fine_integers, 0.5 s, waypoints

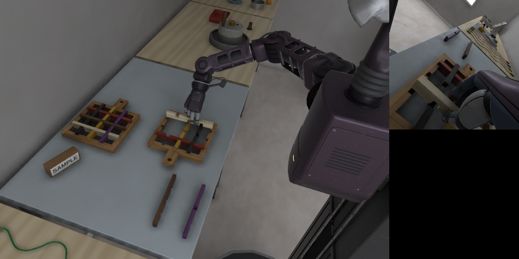R 431 -306 905, -1 2 -100, 0 100 2, 7, tips 13 29 105, 20 49 105, 4 49 106, -8 33 50, -17 31 48. Base. Camera 244 556 1653, 16 -73 -67, -95 -30 10
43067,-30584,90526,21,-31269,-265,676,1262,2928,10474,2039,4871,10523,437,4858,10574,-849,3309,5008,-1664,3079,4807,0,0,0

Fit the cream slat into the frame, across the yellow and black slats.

43179,-30437,89980,14,-31507,-229,0,1476,4898,9739,1818,3976,10201,425,3860,10082,-827,3323,4993,-1591,3083,4854,-2,1,0
